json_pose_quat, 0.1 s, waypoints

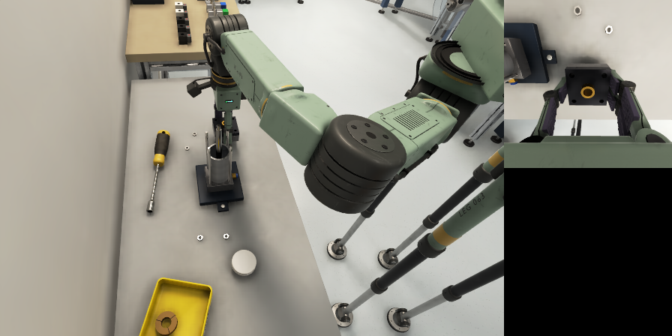R 659 -35 48, 0 0 -100, 31 -95 0, 59. Base. Camera 575 513 584, 1 -63 -78, -99 -11 8
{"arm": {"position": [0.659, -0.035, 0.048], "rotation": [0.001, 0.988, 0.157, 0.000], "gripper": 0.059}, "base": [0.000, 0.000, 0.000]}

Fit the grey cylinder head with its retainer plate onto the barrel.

{"arm": {"position": [0.660, -0.034, 0.105], "rotation": [0.001, 0.988, 0.154, 0.000], "gripper": 0.052}}
